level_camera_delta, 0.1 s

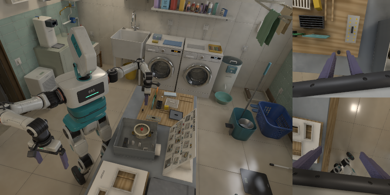R -405 835 507, 0 100 0, -98 0 17, 128. L 64 971 1185, -1 100 0, 1 0 -100, 35. Base. Camera 1105, 4 61 79, 100 -7 0

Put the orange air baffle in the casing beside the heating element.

R500500500500500500500 L520500551500463499500 B500500500
